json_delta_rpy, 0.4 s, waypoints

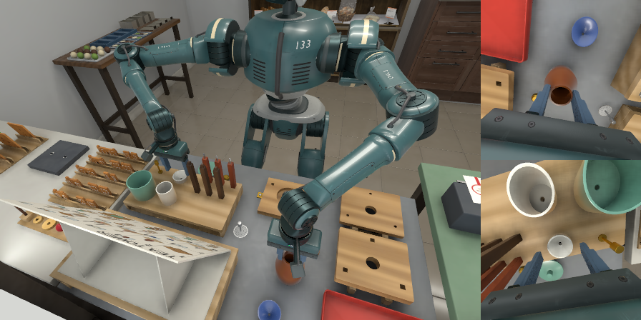R 369 -302 813, 0 0 -100, -2 -100 0, 72. L 568 134 812, 0 0 -100, -1 -100 0, 41. Base. Camera 851 144 1418, -66 -28 -69, -32 94 -7

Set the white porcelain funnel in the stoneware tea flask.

{"right": {"position": {"x": 0.6, "y": 0.9, "z": -26.2}}, "left": {"position": {"x": -34.5, "y": -6.8, "z": 18.5}, "grip": 0.26}, "base": {"forward": -0.1, "left": 0.0, "turn_left": 0.0}}
